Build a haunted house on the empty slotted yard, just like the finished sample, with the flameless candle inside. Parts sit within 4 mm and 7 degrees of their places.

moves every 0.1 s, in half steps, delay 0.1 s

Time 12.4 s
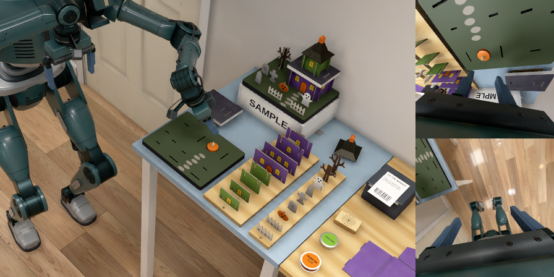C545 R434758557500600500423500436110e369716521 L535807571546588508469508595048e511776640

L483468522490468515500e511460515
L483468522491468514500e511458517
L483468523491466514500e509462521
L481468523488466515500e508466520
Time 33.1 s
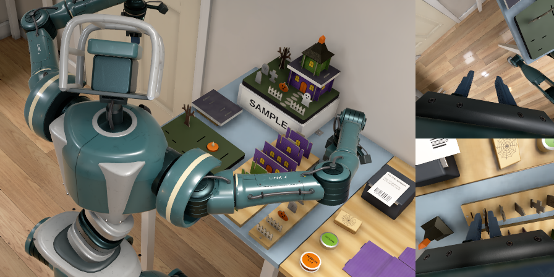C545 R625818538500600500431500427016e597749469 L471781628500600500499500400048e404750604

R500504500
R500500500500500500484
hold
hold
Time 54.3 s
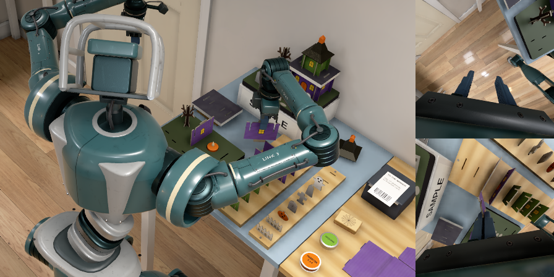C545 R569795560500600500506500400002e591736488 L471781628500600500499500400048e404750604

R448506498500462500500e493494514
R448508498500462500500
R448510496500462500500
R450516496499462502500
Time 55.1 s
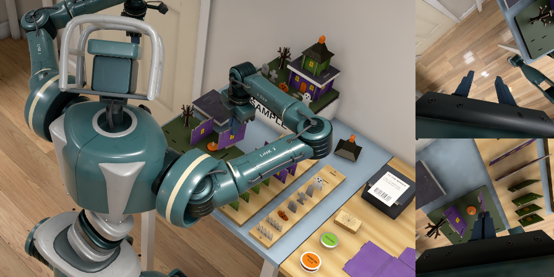C545 R548802559500600500559500419002e588738495 L471781628500600500499500400048e404750604

R492540499500478500500
R498524499500488500500
hold
hold
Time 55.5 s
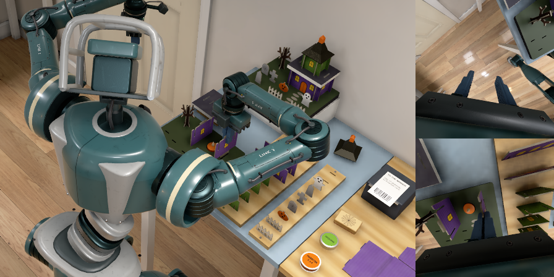C545 R545810558499600500572500431002e588743497 L471781628500600500499500400048e404750604

hold
R499502502
R499504502
R499508502
R500514500
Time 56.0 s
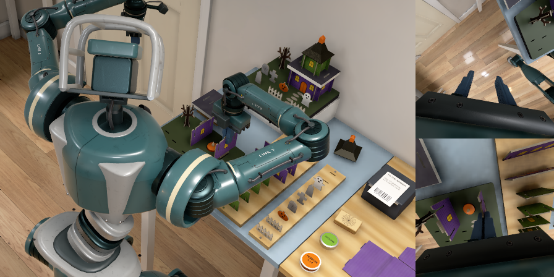C545 R545811559499600500572500431002e588743498 L471781628500600500499500400048e404750604

R500520500
R500520500e499502504
R500512500
R500504500
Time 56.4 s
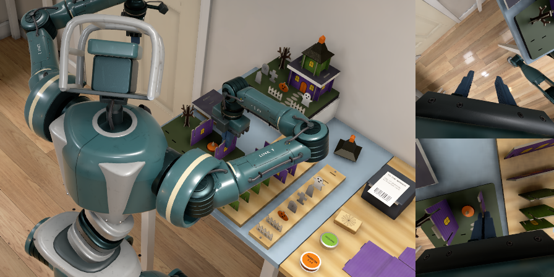C545 R545814559500600500572500431002e588744498 L472781628500600500499500400048e404750604

hold
hold
R500504500500500500514
hold
hold
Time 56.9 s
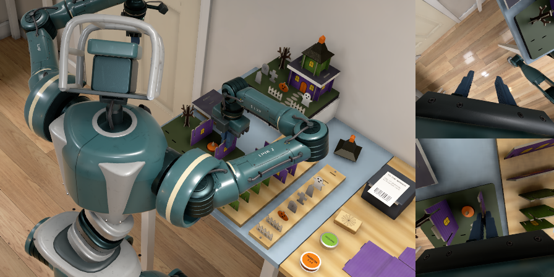C545 R545815559500600500572500431011e588744498 L471781628500600500499500400048e404750604

hold
R500486500
R500464500
R503450499500506500500
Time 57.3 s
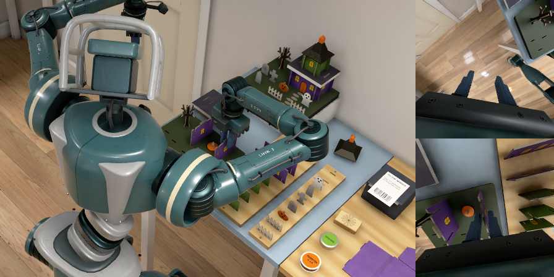C545 R545813559500600500572500431016e588744498 L471781628500600500499500400048e404750604

R507450498500516500500
R516460497500526500500
R527476497500532500500
R533490497500536500500
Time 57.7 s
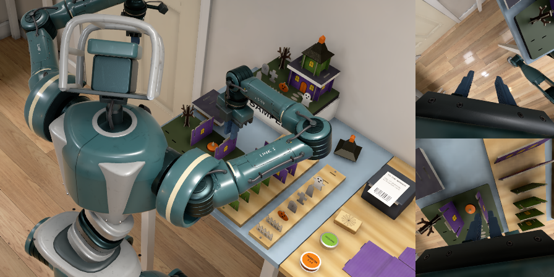C545 R548803558500600500562500421016e588739496 L471781628500600500499500400048e404750604

R536496496500538500500
R536500494500536500500
R536504494500536500500
R536506496498536499500e506498485
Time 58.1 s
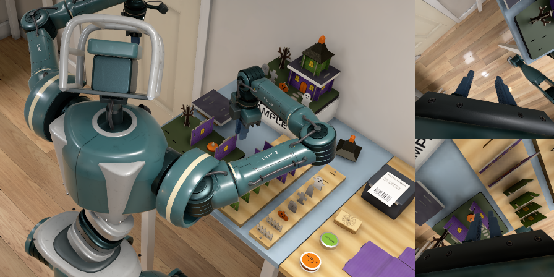C545 R555802557499600500538500407016e590739491 L471781628500600500499500400048e404750604

R536506496498536499500e506498485
R536506496500536500500e506500485
R534508495500536500500e506502483
R536506496500536500500e506504485
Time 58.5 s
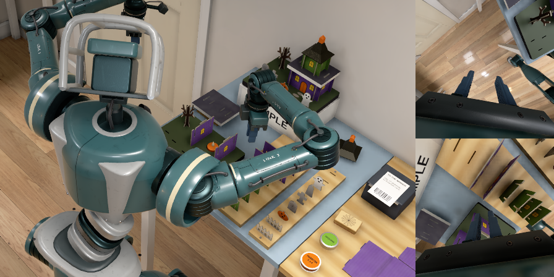C545 R563804556499600500511500401016e591739488 L471781628500600500499500400048e404750604

R536506496500536500500e506504485
R536506496500536500500e504504489
R536506496500536500500e504504489
R534506495500536500500e504504489
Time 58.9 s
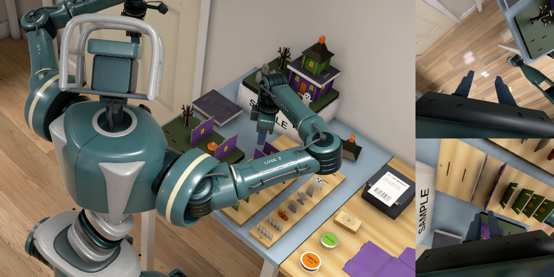C545 R571805556499600500483500401016e593740485 L471781628500600500499500400048e404750604

R534508495501536498500e504504489
R534508495501536498500e503500486
R536508496500536500500
R536508496500536500500
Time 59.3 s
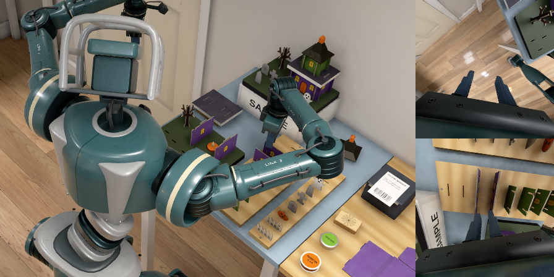C545 R579807555500600500457500410016e593740482 L471781628500600500499500400048e404750604

R534512495500536500500
R529516496500532500500
R525522496500526500500
R518518498500518500500
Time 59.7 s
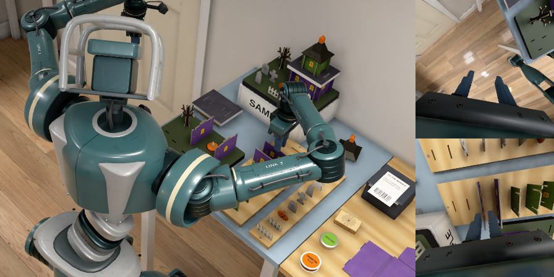C545 R586810554500600500435500424016e594742480 L471781628500600500499500400048e404750604

R507508498500508500500
hold
R500500500
hold
R500506500
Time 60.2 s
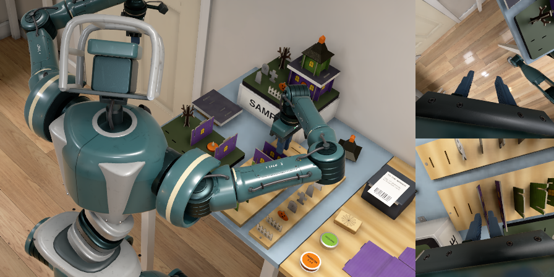C545 R587812554500600500431500428016e594743480 L471781628500600500499500400048e404750604

R499520502
R501530503
R501534503
R500532500
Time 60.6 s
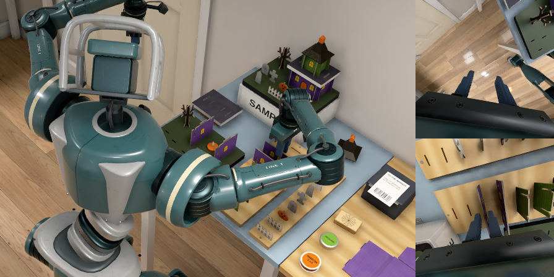C545 R587816554500600500431500428016e595745481 L471781628500600500499500400048e404750604

R500524500
R500514500
hold
R500502500
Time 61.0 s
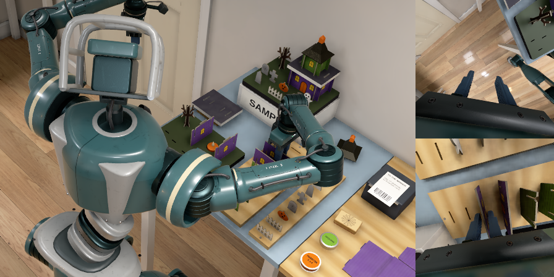C545 R587821554499600500431500428016e595747481 L471781628500600500499500400048e404750604

R500500500500500500484
hold
hold
hold
